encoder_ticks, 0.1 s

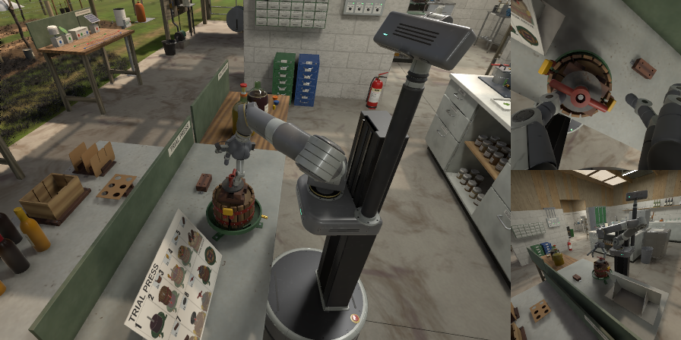R joints -72 54 -113 136 40 83 -25, 442 -82 1048, 27 -5 -96, 33 -93 14, 108, tips 0 -66 176, 30 123 159, 0 65 178, -30 124 157. Torso joints 743. Base. Camera 370 878 1790, -2 -79 -61, -100 2 1
1228,2665,764,3596,2504,2991,1759,108,0,-66,176,30,123,159,0,65,178,-30,124,157,743,0,0,2048

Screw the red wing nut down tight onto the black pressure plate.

1253,2667,801,3557,2519,2997,1783,110,0,-68,175,30,125,156,0,65,178,-30,124,157,743,0,0,2048
